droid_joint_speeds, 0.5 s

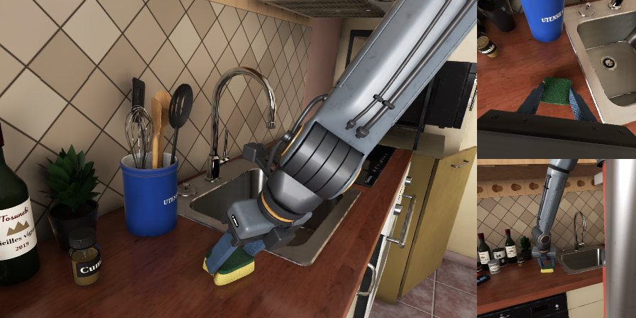R joints -64 34 116 -75 25 -53, 418 499 178, 52 14 -84, 12 -99 -9, 62. Torso joints 609. Camera 7 725 527, 82 -46 -32, -47 -88 6

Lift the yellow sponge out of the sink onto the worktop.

[0.00, 0.00, 0.00, 0.02, 0.00, -0.01, 0.21, 0.000]
